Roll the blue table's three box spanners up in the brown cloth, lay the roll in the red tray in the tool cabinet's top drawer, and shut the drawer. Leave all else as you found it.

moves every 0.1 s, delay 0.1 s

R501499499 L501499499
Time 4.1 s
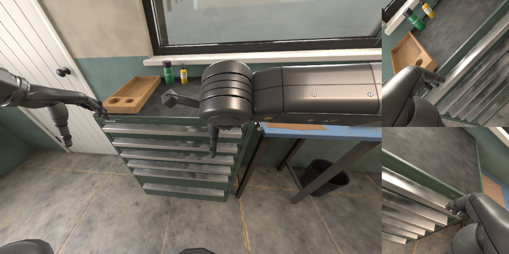C541 R515571318500600500533500594096t515488623i521606624m504606625r487607622l472604602e584521273 L426555318500600500467500406096t515512623i521394624m504394625r487393622l472396602e366538246 E520532

R501497499 L501497499
R501492499e498494498 L501492498e500491496
R500485498501500500500e498487496 L500485498501500500500e499483495
R500479498e497481494 L500479498e498477495
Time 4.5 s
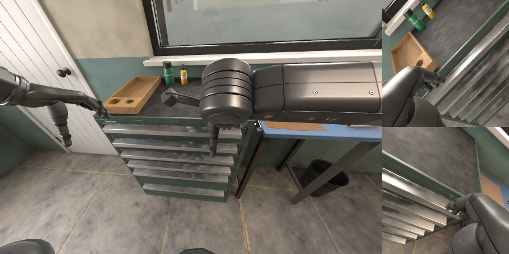C540 R516571320500600500534500594096t515488623i521606624m504606625r487607622l472604602e584521274 L426554319500600500467500406096t515512623i521394624m504394625r487393622l472396602e366538246 E520532

R501475498e497479493 L501475498e498477500
R501475499e497479494 L501474498e498479502
R501477499e497479494 L501476500e498480501
R501481500e497481495 L501481500e498481501
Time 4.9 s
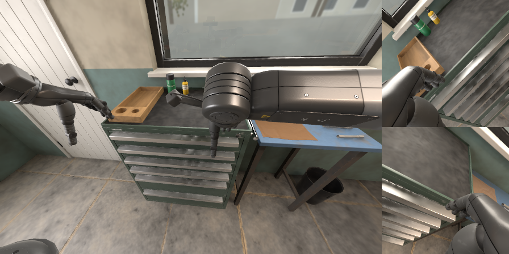C538 R517570324500600501534499594096t515488623i521606624m504606625r487607622l472604602e585523276 L428554324501600501467501406096t515512623i521394624m504394625r487393622l472396602e367539252 E520532

R501481500e497481496 L501481500e498481501
R501479500e497480495 L502479500e498479501
R501480499e497480496 L502479500e498480501
R501480499e497480496 L501479500e498480501
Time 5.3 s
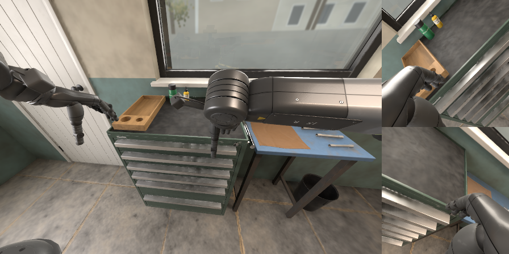C536 R519572329500600501534499594096t515488623i521606624m504606625r487607622l472604602e586524278 L430556329500600501466501406096t515512623i521394624m504394625r487393622l472396602e368540258 E520532

R501479500e497478496 L501478500e498479500
R501478500e497478496 L502478500e499478501
R501479500e497479497 L502478500e499479501
R502478500e498479497 L501477500e499479502
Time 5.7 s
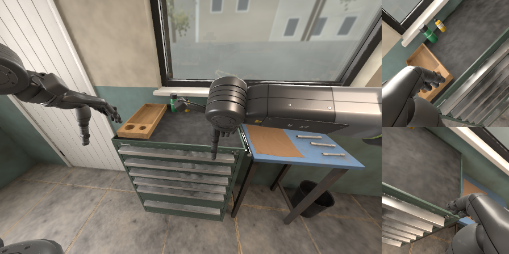C534 R521574333500600501534499594096t515488623i521606624m504606625r487607622l472604602e587525280 L431557333500600501466501406096t515512623i521394624m504394625r487393622l472396602e369541263 E520532

R502478500e498478497 L502477501e499478501
R502478500e497478498 L502477501e499477501
R501478501e497478498 L502477500e499477500
R501479501e497479499 L501478500e499477499
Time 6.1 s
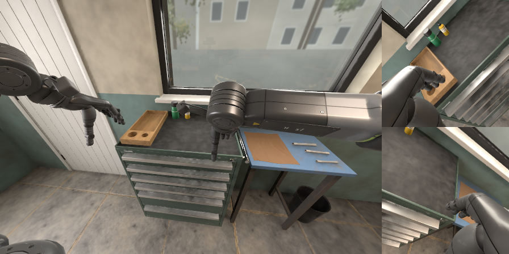C533 R522575336500600501534499594096t515488623i521606624m504606625r487607622l472604602e588527282 L432558336500600501466501406096t515512623i521394624m504394625r487393622l472396602e370543266 E520532

R501483500e498481500 L501482500e499476497
R501488499499500500500e499485500 L502487500499500500500e500479496
R501494499 L502493500e500487497
hold
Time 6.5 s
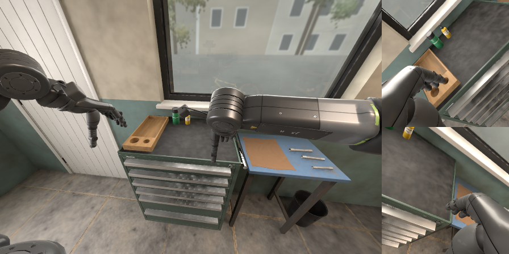C533 R522577338500600500534500594096t515488623i521606624m504606625r487607622l472604602e588528283 L433560337500600500466500406096t515512623i521394624m504394625r487393622l472396602e370542267 E520532

R501498500
hold
hold
hold
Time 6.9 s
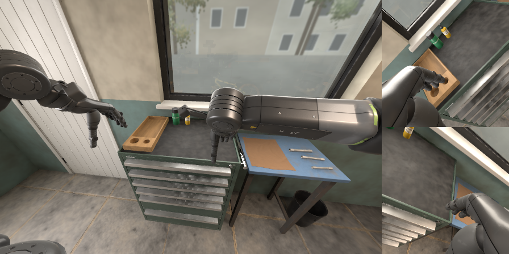C533 R522577338500600500534500594096t515488623i521606624m504606625r487607622l472604602e588528283 L433560338501600500466500406096t515512623i521394624m504394625r487393622l472396602e370542267 E520532

B502498501
B506493502
B511486505
B516479507
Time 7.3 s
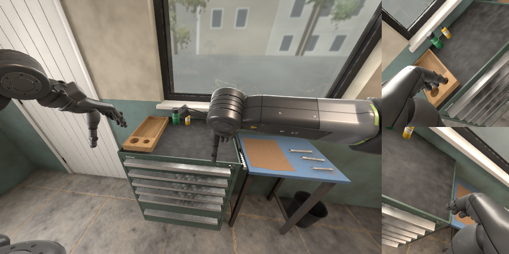C532 R523577338501600500534500594096t515488623i521606624m504606625r487607622l472604602e588528283 L434560338501600500466500406096t515512623i521394624m504394625r487393622l472396602e371542268 E520532

R506500501500500501500 B521473509
B525468511
B529463513
B533458515
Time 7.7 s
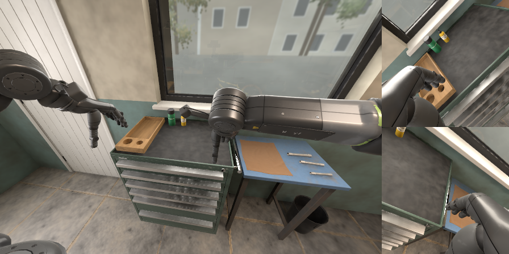C532 R523577338500600500534500594096t515488623i521606624m504606625r487607622l472604602e587528281 L434560337500600500466500406096t515512623i521394624m504394625r487393622l472396602e368542268 E520532

B537453517
B540450518
B541448518
B542447518
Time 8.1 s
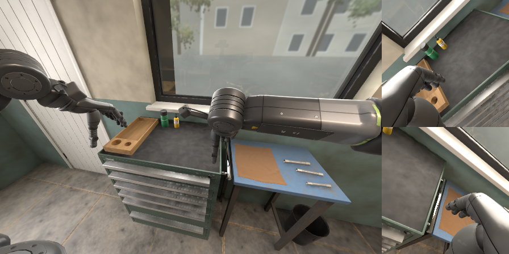C532 R523577338500600500534500594096t515488623i521606624m504606625r487607622l472604602e588528283 L433560337501600500466500406096t515512623i521394624m504394625r487393622l472396602e370542268 E520532

B543446519
B544445519
B544445519
B542447519
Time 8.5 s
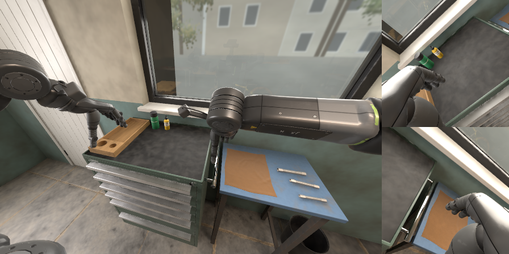C533 R522577338500600500534500594096t515488623i521606624m504606625r487607622l472604602e588528283 L433560338501600500466500406096t515512623i521394624m504394625r487393622l472396602e370542267 E520532

B540449518
B538453516
B536456516
B531460514
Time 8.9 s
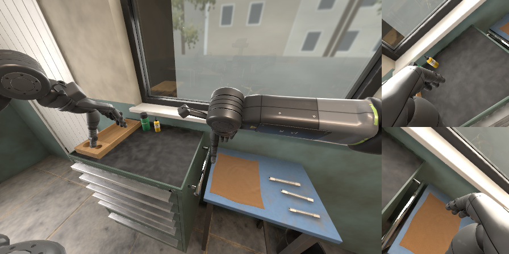C533 R522577338500600500534500594096t515488623i521606624m504606625r487607622l472604602e587527283 L433560338500600500466500406096t515512623i521394624m504394625r487393622l472396602e369542267 E520532

B527465512
B523471510
B519476509
B514482506
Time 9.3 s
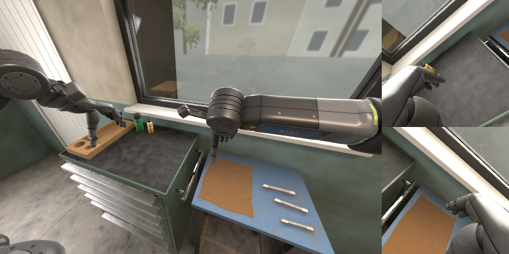C533 R522577338500600500534500594096t515488623i521606624m504606625r487607622l472604602e585527282 L433560338500600500466500406096t515512623i521394624m504394625r487393622l472396602e367542266 E520532

B509489504
hold
hold
hold
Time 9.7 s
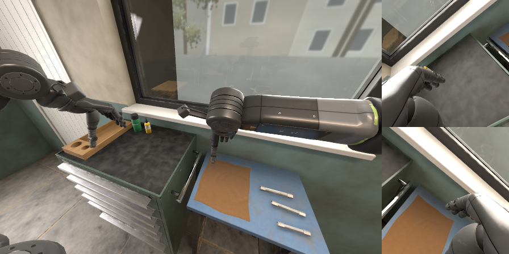C533 R522577337500600500534500594096t515488623i521606624m504606625r487607622l472604602e587527283 L433560337500600500466500406096t515512623i521394624m504394625r487393622l472396602e369542266 E520532

hold
hold
hold
hold
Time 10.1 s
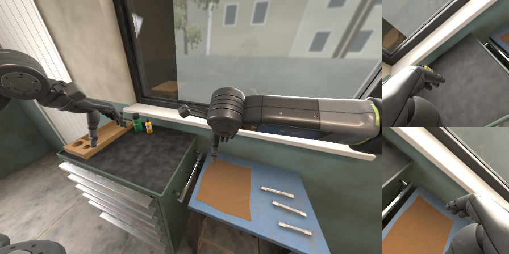C533 R523577338500600500534500594096t515488623i521606624m504606625r487607622l472604602e588527283 L433560337501600500466500406096t515512623i521394624m504394625r487393622l472396602e370542267 E520532

hold
hold
E498502
E481514
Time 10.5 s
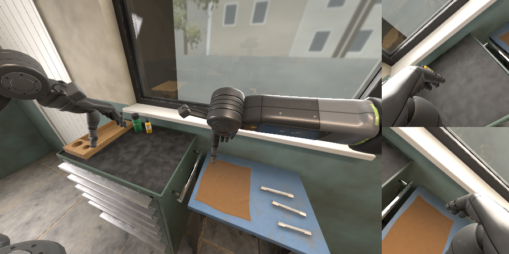C533 R522577338500600500534500594096t515488623i521606624m504606625r487607622l472604602e588527283 L433560337501600500467500406096t515512623i521394624m504394625r487393622l472396602e370542267 E520532

E453534
E427553
E418560
E431551
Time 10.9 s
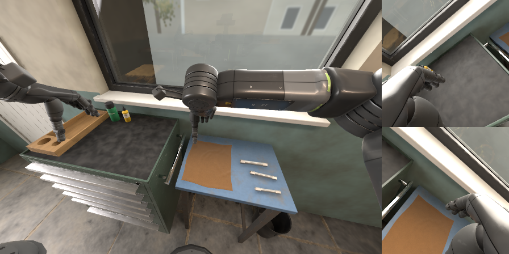C541 R500574341500600500514500599096t515488623i521606624m504606625r487607622l472604602e575525301 L413557323501600500486500401096t515512623i521394624m504394625r487393622l472396602e365539241 E508541

hold
hold
hold
hold
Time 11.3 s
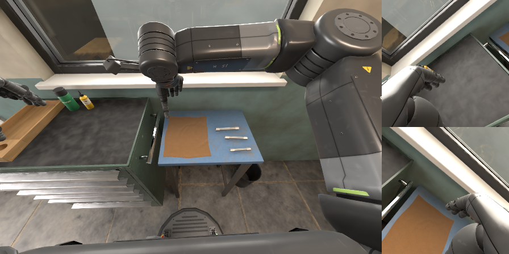C549 R479571341500600500495500600096t515488623i521606624m504606625r487607622l472604602e561522315 L397555306501600500505500400096t515512623i521394624m504394625r487393622l472396602e366536217 E497549

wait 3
Rm500499500
Ri498500500m500488501r500494501l500499500
Ri496500500m500457488r500467498l502482507
Ri495500500m502443464r502439474l505451500
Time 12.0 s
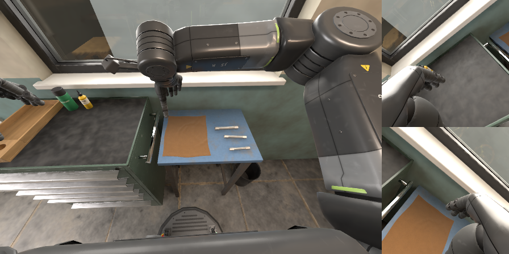C549 R479571341500600500495500600096t515488623i520606624m504597626r487602622l472602603e560522316 L397555306501600500505500400096t515512623i521394624m504394625r487393622l472396602e366536217 E497549

Rm502459455r502447453l507439474
Ri498500500m502482467r504472453l505458452
Rl503486463
Rm500498493r500499492l500500482
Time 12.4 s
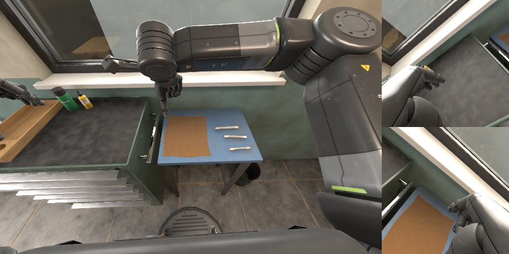C549 R479571341500600500495500600071t515488623i515605624m506544579r490539571l478538565e560522316 L397555306501600500505500400096t515512623i521394624m504394625r487393622l472396602e366536217 E497549

Rm500500496r500500498l500501496
Rr500500498l500501497
R500501498498500502500r500500498
R496504494495501505500r500500498
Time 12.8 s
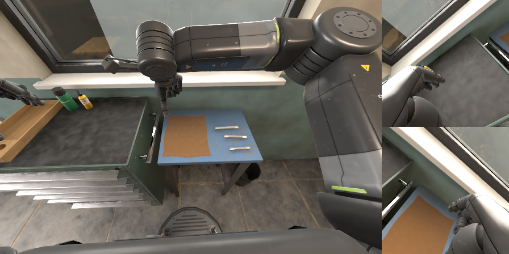C549 R479571341500600500495500600072t515488623i515606624m506544575r490539569l478539560e560522316 L397555306501600500505500400096t515512623i521394624m504394625r487393622l472396602e366536217 E497549

R492507489491502509500l501500500e501508503
R487510485487503513500r500501499e503509503
R483511480483504516500r500501499e504512504
R479509474479505520500e506516505
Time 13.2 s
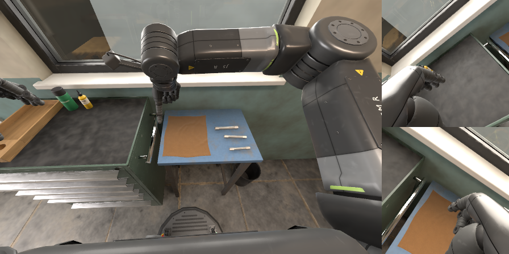C549 R472576334482597482497518598072t515488623i515606624m506544575r490540567l479539560e562526317 L397555306501600500505500400096t515512623i521394624m504394625r487393622l472396602e366536217 E497549

R476505470474507523500e508518505
R474500467469510525500e509524506 L502499500
R473493466464513527500e509528506
R473483467459516529500e511528504
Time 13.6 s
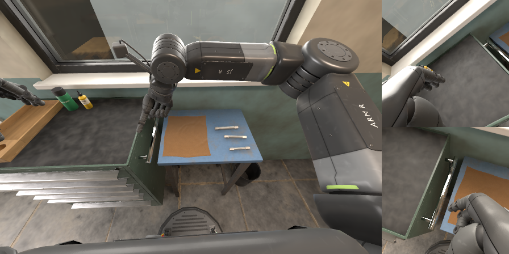C549 R461576321451574454497551586072t515488623i515606624m506544575r490540567l479539560e565533319 L397555306501600500505500400096t515512623i521394624m504394625r487393622l472396602e366536217 E497549

R474473472453519529500e514530503
R478463479448521528500e512535503
R483453490442523528500e512536501
R490451503437523526500e513538499
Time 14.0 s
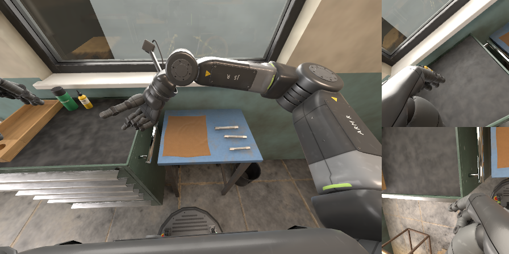C549 R448558310415499447482595526072t515488623i515606624m506544575r490540567l479539560e571549320 L397555306501600500505500400096t515512623i521394624m504394625r487393622l472396602e366536217 E497549

R498450518432523524500e513538497
R507455531428522522500e513539495
R516464545425520520500e515541492
R524476559422519520500e514541490
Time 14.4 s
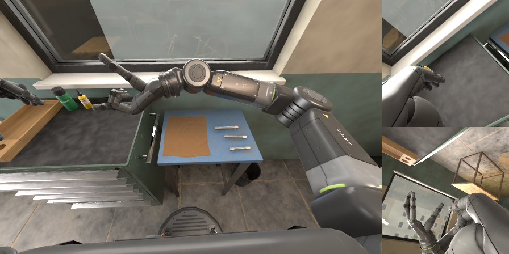C549 R450537324417446511449567446072t515488623i515606624m506544575r490540567l479539560e577564318 L397555306501600500505500400096t515512623i521394624m504394625r487393622l472396602e365536217 E497549

R533490571423519521500e514538488
R543506579427521522500
R552520581435524522500
R562532581441526521500
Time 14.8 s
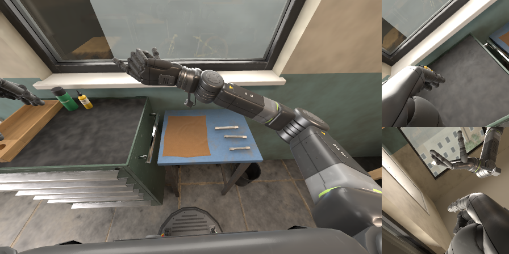C549 R464538354441469575425488435072t515488623i515606624m506544575r490540567l479539560e582574314 L397555306501600500505500400096t515512623i521394624m504394625r487393622l472396602e365536217 E497549

R569543574446528519500
R574552564450529517500e516523482
R576559551453529516500
R575564536455528515500
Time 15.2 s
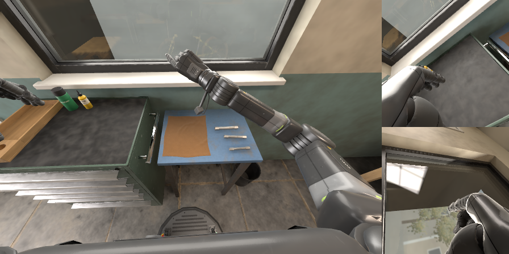C549 R494559384477526594421438498072t515488623i515606624m506544575r490540567l479539560e590585307 L396555306501600500505500400096t515512623i521394624m504394625r487393622l472396602e365536217 E497549

R572567522458527514500
R567566509461526512500e513515483
R561561498463524510500e511513484
R556557490466523509500e511510485
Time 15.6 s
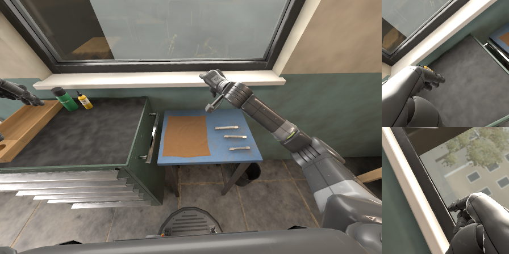C549 R523589390498574567446443562072t515488623i515606624m506544575r490540567l479539560e596591299 L396555306501600500505500400096t515512623i521394624m504394625r487393622l472396602e365536217 E497549

R550550484469521508500e511508486
R544544480472519507500e510507487
R536536478476516505500e508505489
R531530478479514504500e507504490
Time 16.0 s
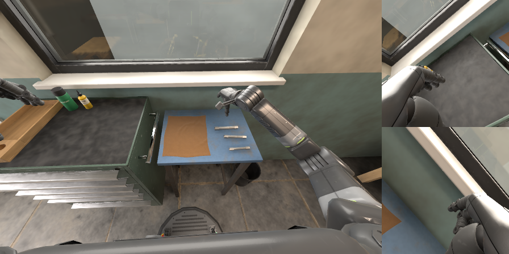C549 R543610382502596529474473592072t515488623i515606624m506544575r490540567l479539560e601595293 L396555306501600500505500400096t515512623i521394624m504394625r487393622l472396602e365536217 E497549

R525524480482512503500
R520518483486509502500
R515513486489507501500
R510508490492505501500
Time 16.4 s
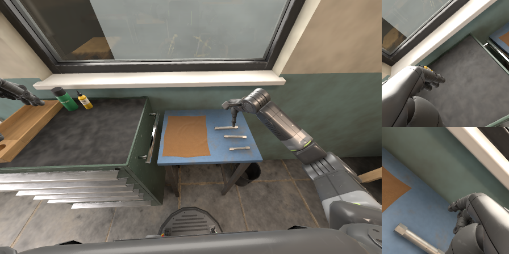C549 R552620373501600506489495599072t515488623i515606624m506544575r490540567l479539560e604596289 L396555306501600500505500400096t515512623i521394624m504394625r487393622l472396602e365536217 E497549

R505505495
hold
R501500500
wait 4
R501499500
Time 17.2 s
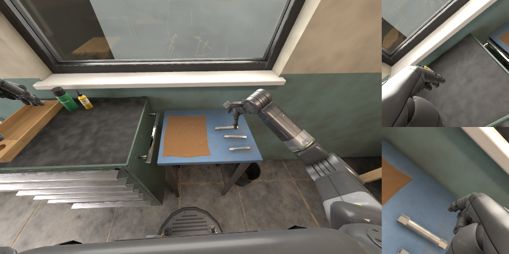C549 R554622371500600500493500600072t515488623i515606624m506544575r490540567l479539560e605597288 L396555306501600500505500400096t515512623i521394624m504394625r487393622l472396602e365536217 E497549

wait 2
R501508504t500501500i500499500 L508508504500502500500t500499500i500501500m500501500r500501500l500501500
R501517508t500506502i500494502 L517517509500504500500t500494501i500506501m500507500r500507500l500505503
R500526512t500511501i500489501 L525526514500506500500t500489501i500511501m500512500r500512500l500508504
R500529515t500515501i500485501 L530531517500507500500t500485501i500514501m500512500r500512500
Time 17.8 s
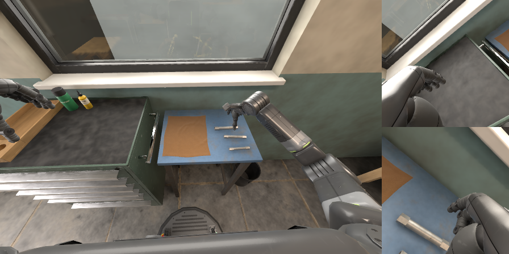C549 R554628374500600500493500600062t515494625i515599626m506544575r490540567l479539560e603598289 L402561310500600500500500400089t515506624i521402625m504401625r488401622l472400605e364539222 E497549

R501526513500501500500i500489500 L532533518500507500500t500487500i500512500m500512500r500512500l501507503
R500519509t500510500i500489500 L532533518500507500500t500488500i500511500m500512500r500512500l501507503
R500510504500500500500t500511500i500490500 L531533517500508500500t500487500i500511500m500512500r500512500l500511502
R500503501i500492500m500500499r500500499l500500499 L532533517500508500500t500488500i500511500m500512500r500512500l500514501
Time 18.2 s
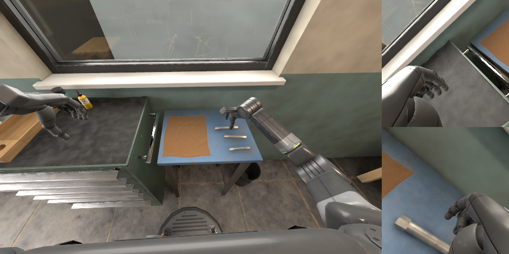C549 R554637377500600500493500600039t515509625i515583626m506544575r490540567l479539560e600601289 L415576317501600499489500401057t515489624i521417626m504417625r488417622l473411609e362558240 E497549

Rt500499500i500499500 L532533516501508501500t500496500i500501500m500501500r500505500l500508500
Rt500502500i500499500 L533533516501508501500t501485498i500507499m500503499r500505500l500506500
Rt500509499i500489499m500500499r500500499 L532533516500507500500t500499500i500503500m500504500
Rt500500499i500499500m500500501r500500501l500500501 L531532516500507500500t500494499i500506499m500504499
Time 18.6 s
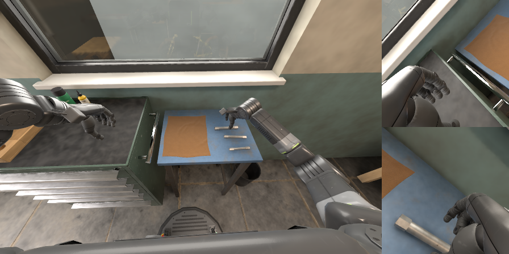C549 R554637377500600500493500600034t515513625i515579626m506544574r490540566l479539559e600601289 L427589323500600500479500402039t516477624i521425625m504422625r488424622l473421609e365570252 E497549

Rt500503500i500499500m500500501r500500501 L526527513501506500500t501484496i500511498m500507499
Rt500497500i500505500 L519519509501505500500t500503500i500499500m500501500
L509509504i500496501
Lm500498501
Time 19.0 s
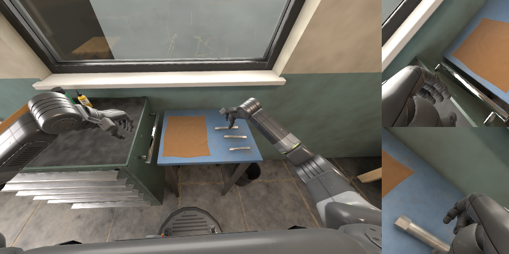C549 R554637377500600500493500600030t515515624i515578625m506544574r490540567l478539560e600601288 L436599328500600500472500404030t516473623i521429625m504427625r488425622l473423609e371581261 E497549

hold
L500499499
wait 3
L501498499
hold
